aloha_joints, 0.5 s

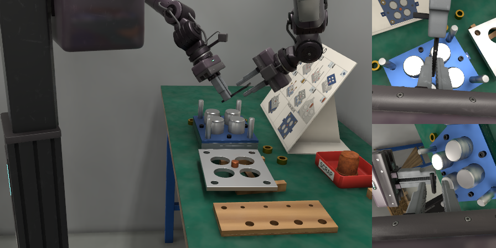R joints 92 22 -117 73 -46 56 -65, 468 -3 168, -49 59 -64, 40 -50 -77, 25. L joints 76 52 -106 123 -27 -27 87, 436 35 136, 40 -51 -77, -78 -62 0, 6. Torso joints 773. Base. Camera -188 -948 488, 42 83 -36, 90 -44 4
[1.323, 0.916, -1.846, 2.143, -0.479, -0.468, 1.527, 0.05, 1.597, 0.386, -2.046, 1.278, -0.801, 0.985, -1.142, 0.22, 0.773, 0.000, 0.000, 0.000]

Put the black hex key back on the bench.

[1.372, 0.938, -1.843, 2.111, -0.566, -0.375, 1.458, 0.00, 1.614, 0.527, -1.944, 1.406, -0.881, 0.788, -0.888, 0.37, 0.773, 0.000, 0.000, 0.000]
